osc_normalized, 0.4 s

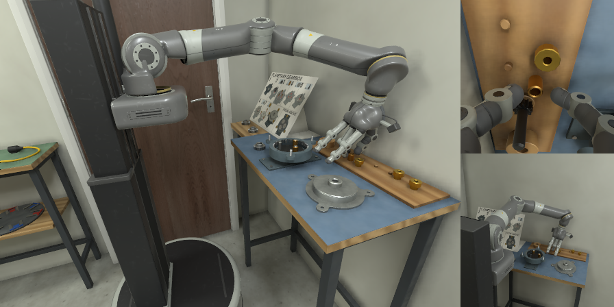R 698 -147 39, -3 22 -97, -99 -13 0, 31, tips 0 -28 176, 30 123 159, 0 26 178, -30 124 157. Camera 176 -758 372, 15 90 -41, 98 -19 -7

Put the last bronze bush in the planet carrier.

[0.001, 0.001, -0.050, 0.000, 0.000, 0.000, 0.77, 0.000, 0.047, -0.002, 0.000, -0.006, 0.007, 0.000, -0.039, 0.000, 0.000, 0.000, 0.000]
